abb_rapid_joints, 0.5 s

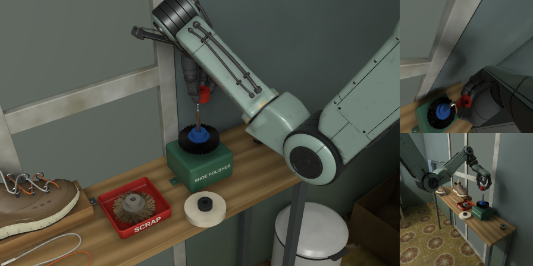R joints -13 20 100 -38 -107 62, 626 11 260, 0 0 -100, 44 -90 0, 27, tips 20 32 149, 31 78 150, 8 79 150, -14 52 68. Torso joints 787. Camera -111 525 827, 65 -45 -61, -58 -82 -2
MoveAbsJ [-13.4,19.7,100.5,-37.8,-106.6,61.8], vmax, fine, tool0;
g_MoveTo 26.9;
Set_thumb [19.7,32.4,148.5];
Set_index [30.7,78.0,149.8];
Set_middle [8.0,78.9,149.7];
Set_ring [-13.5,52.1,67.6];
Set_torso [786.7];

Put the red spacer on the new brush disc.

MoveAbsJ [-13.4,21.0,96.8,-37.4,-104.7,63.3], vmax, fine, tool0;
g_MoveTo 12.4;
Set_thumb [20.7,48.0,144.6];
Set_index [29.6,70.2,147.9];
Set_middle [7.8,71.0,146.7];
Set_ring [-13.5,52.2,67.7];
